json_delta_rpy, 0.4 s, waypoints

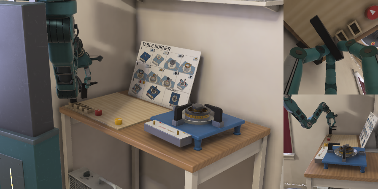R 506 256 128, 9 -3 -100, -99 -14 -9, 9, tips 0 -9 150, 19 11 153, -6 4 151. Base. Camera -923 -949 646, 81 50 -29, 52 -85 0

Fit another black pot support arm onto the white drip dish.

{"arm": {"position": {"x": 22.1, "y": -136.4, "z": 15.4}, "rotation": {"roll": -0.4, "pitch": 2.4, "yaw": -24.6}, "grip": 0.00, "thumb": {"thumb_x": 0.0, "thumb_y": 3.9, "thumb_z": -2.0}, "index": {"index_x": -13.0, "index_y": -7.0, "index_z": -6.0}, "middle": {"middle_x": 9.1, "middle_y": -4.9, "middle_z": -5.6}}, "base": {"forward": -0.1, "left": 0.0, "turn_left": 0.0}}
